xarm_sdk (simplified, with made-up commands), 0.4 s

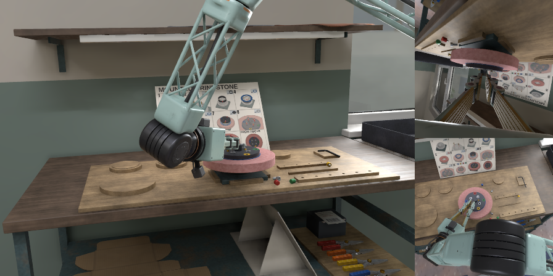R 548 545 127, 74 -64 -21, 66 75 0, 12. Base. Camera -508 852 381, 95 -21 -21, -23 -97 -3
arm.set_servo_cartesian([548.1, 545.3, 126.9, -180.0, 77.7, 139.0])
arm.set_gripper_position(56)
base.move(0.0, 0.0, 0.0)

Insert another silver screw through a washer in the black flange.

arm.set_servo_cartesian([548.1, 545.3, 121.8, -180.0, 77.7, 139.0])
arm.set_gripper_position(0)
base.move(-0.1, 0.0, 0.0)
